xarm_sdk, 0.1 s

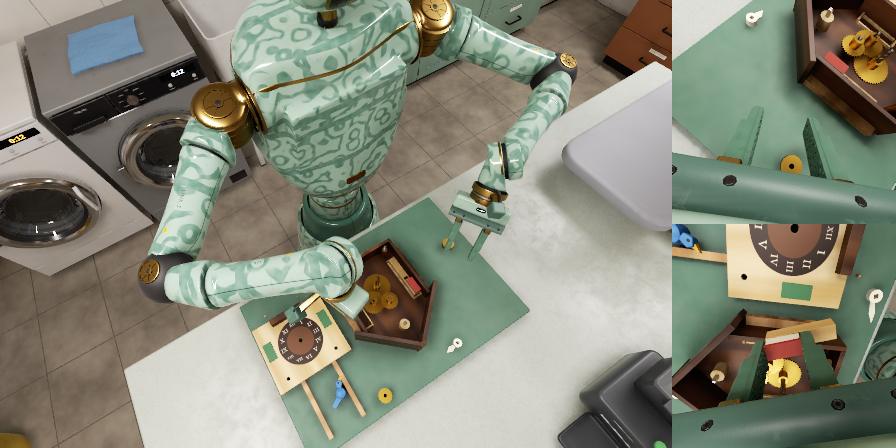R 438 -222 120, 0 0 -100, -94 -34 0, 34. L 472 69 96, 32 -56 -76, -86 -50 1, 42. Base. Camera 616 -284 808, -43 19 -88, 52 85 -7
right.set_servo_cartesian([437.8, -221.6, 120.0, 179.9, 0.1, -69.9])
right.set_gripper_position(261)
left.set_servo_cartesian([471.8, 68.6, 96.1, 179.6, -40.2, -59.5])
left.set_gripper_position(323)
base.move(0.0, 0.0, 0.0)

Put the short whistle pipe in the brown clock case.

right.set_servo_cartesian([461.9, -196.9, 118.0, 180.4, 0.1, -82.9])
right.set_gripper_position(0)
left.set_servo_cartesian([471.5, 68.5, 96.3, 179.5, -40.3, -59.5])
base.move(0.2, 0.2, 0.0)
